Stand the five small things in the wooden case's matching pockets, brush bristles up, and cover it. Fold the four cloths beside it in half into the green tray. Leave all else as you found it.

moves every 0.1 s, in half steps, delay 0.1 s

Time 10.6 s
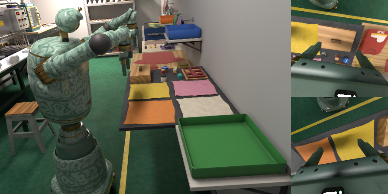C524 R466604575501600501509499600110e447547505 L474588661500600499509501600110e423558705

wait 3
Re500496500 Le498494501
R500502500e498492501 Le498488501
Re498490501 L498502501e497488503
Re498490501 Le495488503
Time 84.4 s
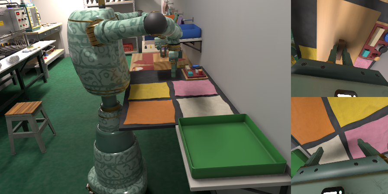C524 R534604557501600501518499598110e508528492 L525605654500600500600500502018e486541714

L527498499
L548498500
L566500501
L577500500
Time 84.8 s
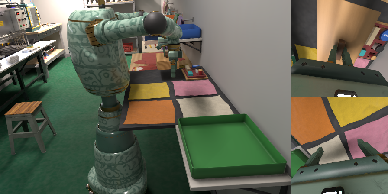C524 R534604557501600501518499598110e508528492 L535605655499600500600501502018e491541710

L581500501
L581498501
L581498501
L583498501
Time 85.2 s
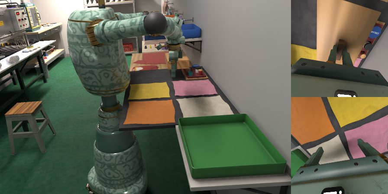C524 R534604557501600501518499598110e509528492 L553606655499600499600501502018e500543702

L583500501
L583500501
L581498499501500496500
L570502500
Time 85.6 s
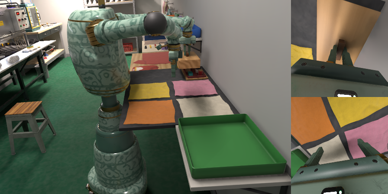C524 R534604557501600501518499598110e509528492 L571606656499600499600501502018e508545689

L556506500
L533512501
L515518502
L504520501
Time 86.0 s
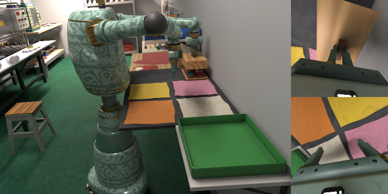C524 R534604557501600501518499598110e509528492 L580609656500600500600500502018e512548680

L500524500
L499528498
L499528498
L498528501
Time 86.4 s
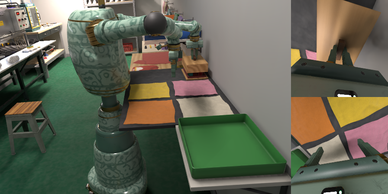C524 R534604557500600501518499598110e508528492 L580616656500600500600500502018e512551678

L498526501
L498518501
L498510501
hold
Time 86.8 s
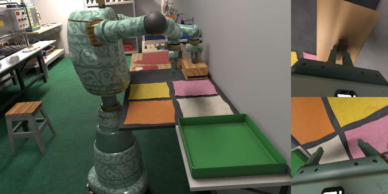C524 R534604557500600501518499598110e508528492 L580621656500600500600500502018e512554678

L499498498
hold
hold
L498500501
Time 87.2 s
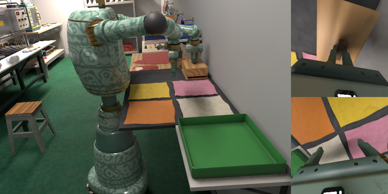C524 R534604557500600501518499598110e508528492 L580621656500600500600500502018e512554677

L498504501
L498508501
L500510500500498500500
L500510500
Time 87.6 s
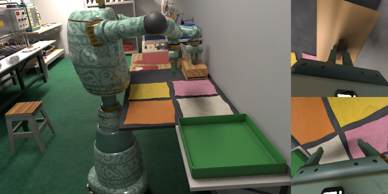C524 R534604557501600501518499598110e508528492 L580623656500600500600500502018e512555677

L498510501
L498508501
L498506501
hold
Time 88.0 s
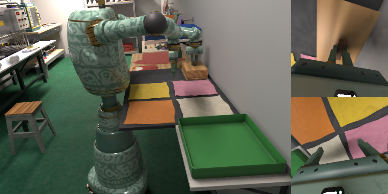C524 R534604557501600501518499598110e508528492 L580625656500600500600500502018e512556676

hold
L498502501500500500522
L498500501
hold
hold
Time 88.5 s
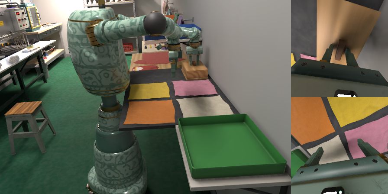C524 R534604557500600501518499598110e509528492 L580625656500600500600500502040e512556676

hold
L500498500
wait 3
R502502501500506500500 L498492501500500500503
R509504504500512500493 L498482501500500500506
R519508507500520500500 L500470500e502478508
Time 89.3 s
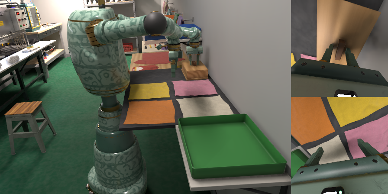C524 R535604557500600501521499598110e509529492 L580624656500600500600500502046e512555677

R525512510500528500494 L499460498500500500504
R530514511500532500500 L495460491
R530514513500532500494 L490466480
R530516513499532498500 L486478462
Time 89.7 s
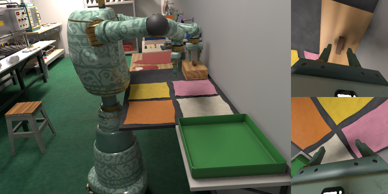C524 R541607559500600500542500591091e512532497 L579616654500600500600500502050e512550679

R532514512499534498494 L481490445
R532514512500534500500 L478494433
R532514512500534500494 L477498430
R530514513499534498500 L475500430
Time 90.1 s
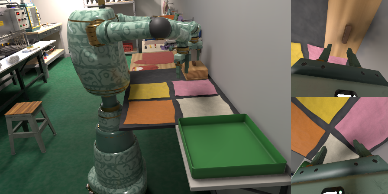C524 R548610562500600500564500577079e514535502 L576614642500600500600500503050e513549676

R530516513499534498494 L476500432500502500500
R532514512502532499500 L475498430
R532514510502534499494 L478500431
R532514510499534498500 L480504439e510496466
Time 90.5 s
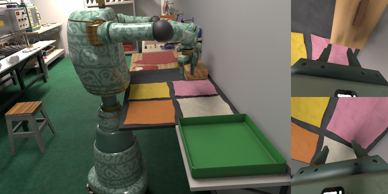C524 R555614565500600501582500558067e516539508 L571614626500600500600500502050e515549670

R530516513499532498494 L483512451e507500471
R531514515499534498500 L488526472e505512478
R530516513500534500495 L494540487
R530520511500532500500 L497544495
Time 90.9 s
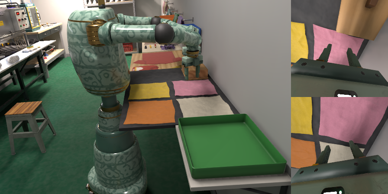C524 R562617568500600500594500534056e518543515 L568618617500600500600500502050e516551665

R525528510499532498495 L498546499
R519542507499532498500 L500546500
R509556504499528498500 L500542500
R502550501499520498500 L500530500
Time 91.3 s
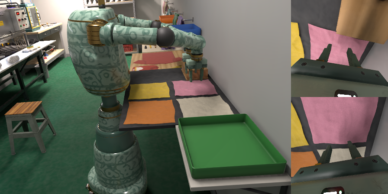C524 R567626569500600500599500510051e519550521 L568629617500600500600500502050e515557662

R500536500500512500500 L498518501
R500518500500506500500 L498508501
hold
hold
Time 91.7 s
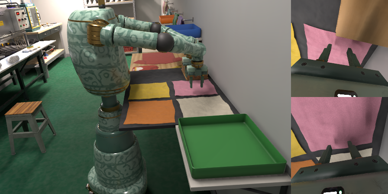C524 R568633570499600500600501501051e518554523 L568633617500600500600500502050e515559662

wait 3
R498498501
hold
hold
R498508501 L498510501
R496520499 L498522501
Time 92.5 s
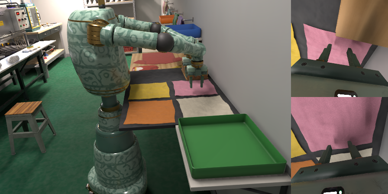C524 R568633570500600500600500502051e518554523 L568633617500600500600500502050e515560662

R494532500 L498534499
R496538499 L498540499
R496534501 L498534499
R498522501 L500522500
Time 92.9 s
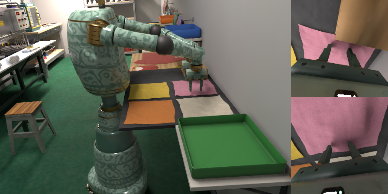C524 R567640569500600500600500502051e517559524 L568641617500600500600500502050e514564659

R498514501 L500514500
R498508501 L500508500
hold
R500502500500500500497
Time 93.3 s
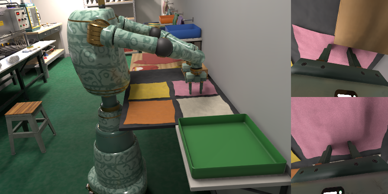C524 R567643570500600500600500502051e517560525 L568643617500600500600500502050e513565658

R500502500500500500508
hold
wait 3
R498502501500500500492 L498502501500500500491
hold
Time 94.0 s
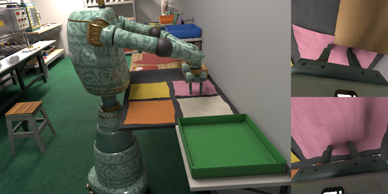C524 R567643570500600500600500502049e517560525 L568643617500600500600500502050e513565658

hold
hold
R500502500501500502493 L500502500500500500493
hold
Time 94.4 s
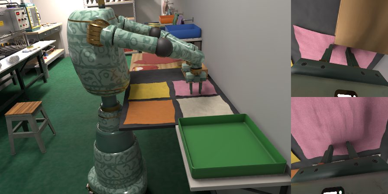C524 R567643570500600500600500501035e517560525 L568643617500600500600500502035e513565658

hold
hold
R498502501500500500493 L500502500500500500493
hold
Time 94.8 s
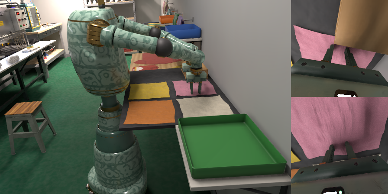C524 R567643570500600500600500501028e517560525 L568643617500600500600500502028e513565658

hold
hold
R498502499500500500492 L498502501500500500492
hold
hold
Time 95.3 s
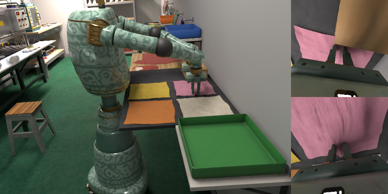C524 R567643570501600500600499501020e517560525 L568643617500600500600500502020e513565658

hold
R500502500501500502493 L500502500500500500493
hold
hold
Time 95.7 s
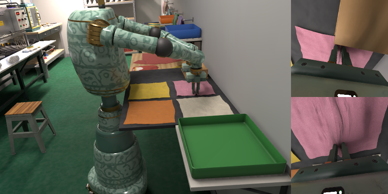C524 R567643570500600500600500501014e517560525 L568643617500600500600500501014e513565658

hold
R498502499500500500493 L498502501500500500493
R498502499500500500493 L498502501500500500493
R500502500500500500495 L498502501500500500495
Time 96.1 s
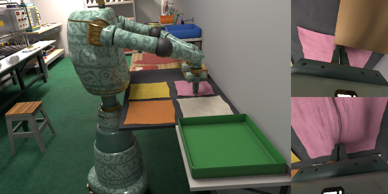C524 R567643570500600500600500501004e517560525 L568643617500600500600500501004e513565658

hold
hold
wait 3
R499498498 L500498500
R499492498 L500492500
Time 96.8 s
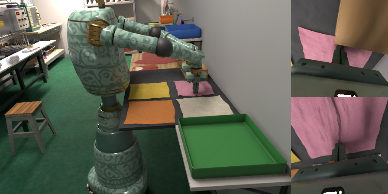C524 R567643570500600500600500501002e517560525 L568643617500600500600500501002e513565658

R500480500 L498480501
R498470501 L498470501
R498462501 L499464502
R498458499 L498458501
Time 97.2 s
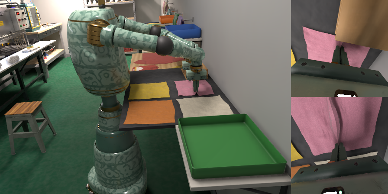C524 R567637570500600500600500501002e518556523 L568638617501600500600499501002e514562661

R500450500 L500450500
R500444500 L498444501e507462513
R500440500 L498440501
R500438500 L498438501
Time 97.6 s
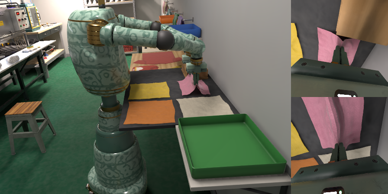C524 R567625570500600500600500501002e519548520 L568625617501600500600499501002e515555664

R500438500 L496438501
R502438499 L498438501
R500438500 L498438501
R500438500 L498438501
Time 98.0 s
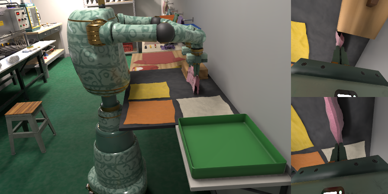C524 R567611570500600500600500501002e519540518 L567612617501600500600499501002e516547667

R500440500 L498442501
R500446500 L498446501
R500460500 L498458501
R500474500 L498474501
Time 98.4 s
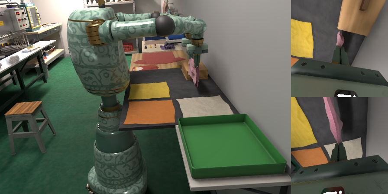C524 R567600570500600500600500502002e518533517 L567600617501600500600499501002e516541668

R500486500 L498488501
hold
hold
R498500499
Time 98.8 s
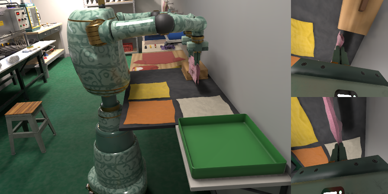C524 R568598570500600500600500502002e518532517 L567599617500600500600500501002e516540668

hold
hold
hold
hold
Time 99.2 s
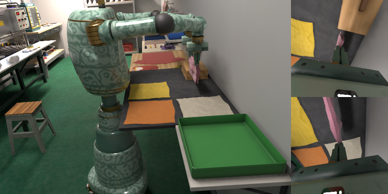C524 R567598570500600500600500502002e518532517 L567599617500600500600500501002e516540668

hold
hold
hold
hold
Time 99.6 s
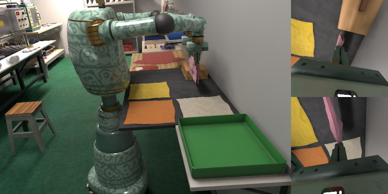C524 R567598570500600500600500502002e518532517 L567599617500600500600500501002e516540668

hold
hold
hold
hold
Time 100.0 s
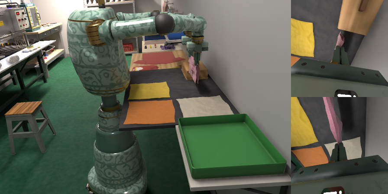C524 R567598570500600500600500502002e518532517 L567599617500600500600500501002e516540668

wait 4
B500497500
B500492500
B500486500
B500481500
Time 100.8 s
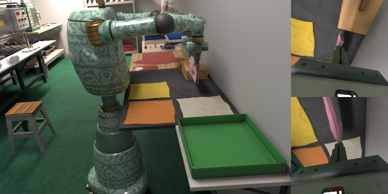C524 R567598568500600500600500502002e518532514 L567599615500600500600500501002e516540664

B500476500
B500471500
B500467501
B500462501
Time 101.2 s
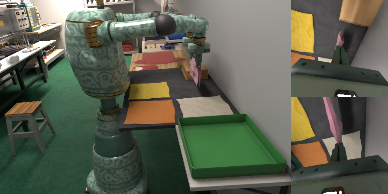C524 R568598556500600500600500502002e519532501 L567599603500600500600500501002e516540652

B500458500
B500454500
B500451500
B500448500
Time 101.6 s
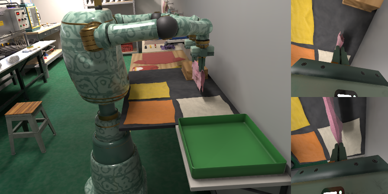C524 R568598537500600500600500502002e519532481 L568599584500600500600500502002e517540632

B500446500
B500443501
B500442501
B500440500
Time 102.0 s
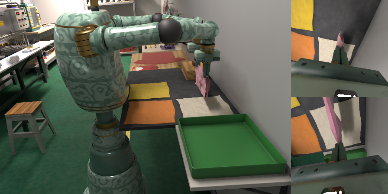C524 R569598512500600500600500502002e520532456 L568599560500600500600500502002e517540607

B500439500
B500439501
B500440500
B500440500
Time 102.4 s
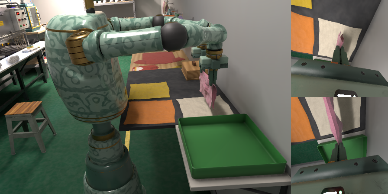C524 R569598485500600500600500502002e520532429 L569599532500600500600500502002e518540580

B500441500
B500443501
B499445501
B499447500
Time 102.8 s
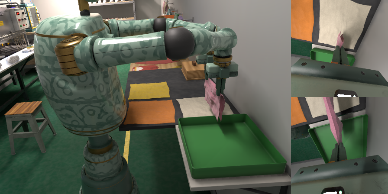C524 R570598459500600500600500502002e521532404 L569599507500600500600500502002e518540554

B500450500
B500454500
B500457500
B500461500
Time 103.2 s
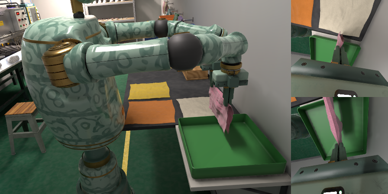C524 R570598437500600500600500502002e521532383 L569599485500600500600500502002e518540533

B500466501
B500470500
B500475500
B500480500
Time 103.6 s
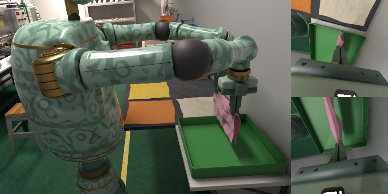C524 R570598423500600500600500502002e522532369 L570599470500600500600500502002e518540519

B500485500
B500490500
hold
hold
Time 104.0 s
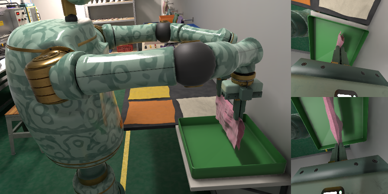C524 R570598417500600500600500502002e522532364 L570599464500600500600500502002e519540515

hold
hold
hold
R508500498501500496500 L508500498501500496500
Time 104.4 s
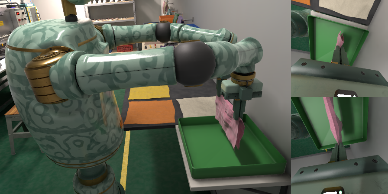C524 R570598417500600500600500502002e522532365 L570599465500600500600500502002e519540515

R519502501501500487500 L518502499501500487500
R533506501499500480500 L533504501499500480500
R548508500499500473500 L548506500499500473500
R555510498500500467500 L555508498500500467500
